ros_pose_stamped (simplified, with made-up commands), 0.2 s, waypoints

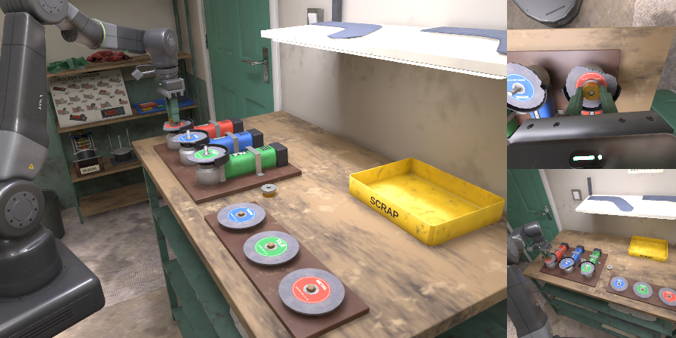R 593 156 122, 0 0 -100, 25 97 0, 29. Base. Camera -54 -884 474, 62 67 -42, 71 -70 -7
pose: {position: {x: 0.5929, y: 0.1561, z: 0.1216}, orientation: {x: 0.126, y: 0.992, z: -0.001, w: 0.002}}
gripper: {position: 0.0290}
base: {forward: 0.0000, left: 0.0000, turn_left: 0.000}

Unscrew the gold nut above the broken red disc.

pose: {position: {x: 0.5917, y: 0.1556, z: 0.1215}, orientation: {x: -0.122, y: 0.992, z: -0.001, w: 0.002}}
gripper: {position: 0.0006}
base: {forward: -0.0001, left: -0.0001, turn_left: 0.000}
